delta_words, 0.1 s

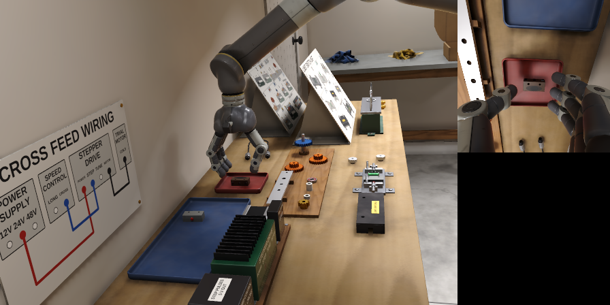R -23 459 1247, -2 100 1, -96 -3 29, 60, tips 0 -43 176, 30 40 178, 0 41 178, -30 40 178. Base. Camera 520, -4 32 95, 99 11 0

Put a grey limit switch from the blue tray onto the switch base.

R left 13 up 20 near 19 tipaway 4 tipleft 6 open 1t500500500i500501500m500500500r500501500 B500500500
